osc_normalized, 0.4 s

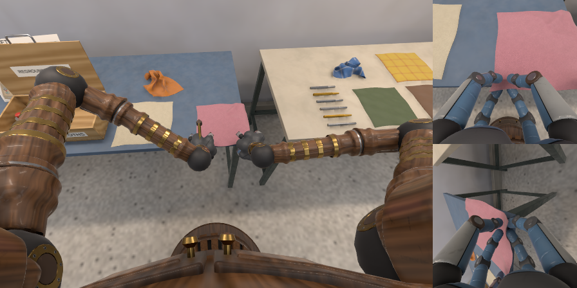R 574 -181 24, 67 0 -74, -52 71 -47, 19, tips 0 -19 179, 18 0 179, 0 19 179, -19 0 179. L 575 31 24, 67 0 -74, 52 -71 47, 22, tips 0 20 179, 20 0 179, 0 -21 180, -20 0 179. Base. Camera 104 -6 794, 51 -3 -86, -7 -100 0

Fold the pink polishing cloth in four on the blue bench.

[0.008, -0.001, 0.006, 0.000, 0.000, 0.000, 0.92, 0.000, 0.031, -0.014, -0.040, 0.000, -0.017, 0.000, -0.033, -0.021, 0.034, 0.000, -0.021, 0.007, 0.000, 0.003, 0.000, 0.000, 0.000, 0.93, 0.000, -0.029, -0.001, -0.027, 0.000, -0.001, -0.001, 0.034, 0.000, 0.032, 0.000, -0.001, 0.000, 0.000, 0.000]
